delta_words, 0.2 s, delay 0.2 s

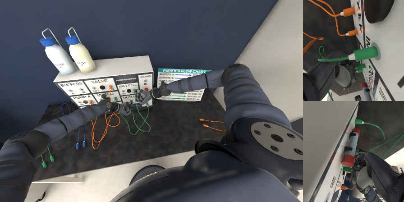R -118 500 461, -96 -9 28, -14 98 -17, 0, tips 16 36 107, 20 53 108, 7 45 63, -10 42 57, -22 42 51. L -138 611 452, 79 21 58, 15 -98 14, 0, tips 18 -38 106, 19 -51 108, 6 -45 62, -10 -43 56, -22 -42 51. Base. Head -26 52. Camera 763, 0 78 62, 100 0 0

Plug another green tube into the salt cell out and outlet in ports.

R up 2 near 5 tipaway 1 cw 1t503509495i501490495m500500500r499501499l500500499 L down 3 away 1 tipaway 0t501493496i502507495m500500500r500500499l501501501 B501500500
